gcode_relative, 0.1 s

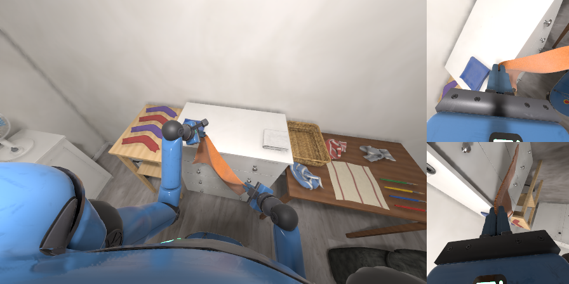R 373 -88 485, 61 40 -68, -79 35 -50, 6. L 551 162 587, 63 -28 -73, -77 -38 -51, 2. Base. Head 11 52. Camera 104 15 1117, 61 12 -78, 20 -98 0

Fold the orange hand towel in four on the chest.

T1 G91 G1 X11.7 Y-9.1 Z7.9 A-2.5 B-0.9 C0.4 S0.0
T2 G91 G1 X-1.3 Y1.9 Z0.6 A0.5 B-1.3 C-2.4 S0.0
